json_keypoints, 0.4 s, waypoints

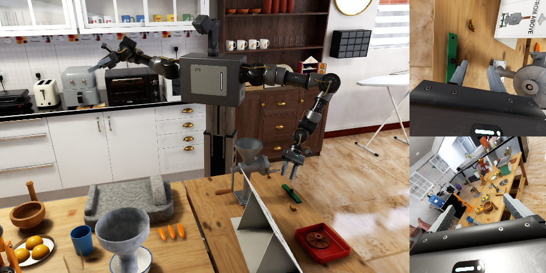R 407 -540 614, 95 -24 -21, -31 -86 -41, 110. L 353 494 116, 61 -16 -78, 40 -78 48, 46. Base. Camera 1742 550 926, -86 -31 -41, -33 94 -1
{"right": {"points": [293.3, -511.2, 638.8, 427.2, -484.8, 640.4, 386.6, -596.1, 586.9]}, "left": {"points": [279.6, 513.6, 208.8, 366.0, 468.7, 131.4, 339.8, 520.2, 100.1]}, "base": [0.0, 0.0, 0.000]}

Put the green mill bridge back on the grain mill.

{"right": {"points": [293.4, -511.2, 638.8, 427.3, -484.8, 640.4, 386.8, -596.1, 586.8]}, "left": {"points": [287.0, 488.5, 183.8, 363.3, 495.4, 85.7, 327.0, 550.2, 83.4]}, "base": [0.0, 0.1, 0.000]}
